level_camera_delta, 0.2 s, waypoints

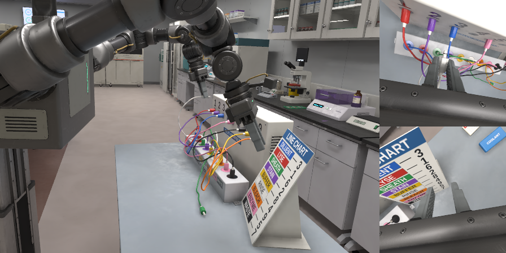R 187 227 725, 45 88 -13, -27 0 -96, 32. L 78 213 1389, 31 95 -9, 29 -18 -94, 15. Base. Camera 519, 1 25 97, 100 -5 0

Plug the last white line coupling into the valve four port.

R501500500 L515531459511503500485 B500500500
